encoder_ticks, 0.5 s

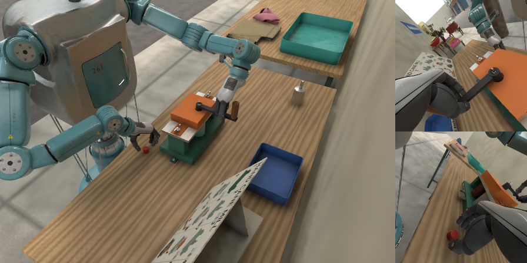R joints 32 44 -57 128 44 -63 2, 339 -84 37, 0 0 -100, 43 90 0, 40, tips 15 19 124, 24 74 125, 6 74 126. L joints 74 14 -47 57 83 -87 -58, 576 79 171, -3 0 -100, 1 100 0, 12, tips 16 -35 123, 21 -61 125, 4 -62 124. Torso joints 309. Base. Camera 851 -625 797, -34 64 -69, 88 48 1
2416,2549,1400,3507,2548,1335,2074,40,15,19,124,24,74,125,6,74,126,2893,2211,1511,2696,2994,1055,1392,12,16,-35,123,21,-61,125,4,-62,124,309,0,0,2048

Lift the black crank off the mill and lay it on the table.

2579,2525,1483,3623,2707,1139,2185,40,15,19,124,23,74,125,6,74,125,2894,2211,1511,2696,2994,1055,1392,0,19,-59,112,20,-44,118,5,-53,120,309,0,0,2048
